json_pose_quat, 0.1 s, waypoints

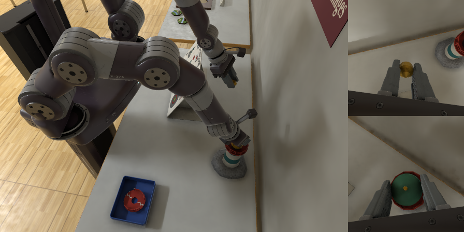R 539 89 221, 32 51 -80, 85 -53 1, 52. L 450 274 302, 51 11 -85, -15 -97 -22, 24. Base. Camera 501 -413 917, -26 56 -78, 92 39 -3
{"right": {"position": [0.539, 0.089, 0.221], "rotation": [0.151, -0.829, -0.461, -0.278], "gripper": 0.052}, "left": {"position": [0.450, 0.274, 0.302], "rotation": [0.085, -0.957, 0.101, -0.260], "gripper": 0.024}, "base": [0.000, 0.000, 0.000]}

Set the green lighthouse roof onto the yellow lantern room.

{"right": {"position": [0.539, 0.090, 0.216], "rotation": [0.151, -0.829, -0.461, -0.279], "gripper": 0.045}, "left": {"rotation": [0.085, -0.957, 0.101, -0.258], "gripper": 0.015}, "base": [0.001, 0.000, 0.000]}
